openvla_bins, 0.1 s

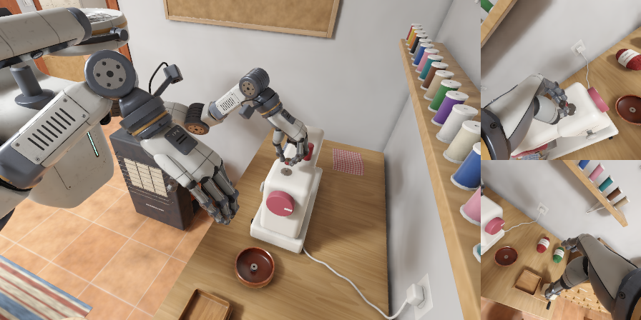R -67 62 435, -2 78 63, 92 26 -29, 96, tips 15 -12 123, 21 106 124, 4 106 125, -13 107 122, -28 104 102. L 130 -2 696, 3 79 61, -92 -22 33, 12, tips 15 -33 124, 24 -59 124, 5 -61 125, -10 -43 56, -22 -42 51. Camera 774, 2 -78 -63

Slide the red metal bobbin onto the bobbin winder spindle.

128 128 128 128 128 128 255 128 128 128 128 128 128 128 128 128 128 128 128 128 128 128 128 130 132 128 128 128 0 128 128 128 128 128 128 128 129 127 128 128 128 128 128 128
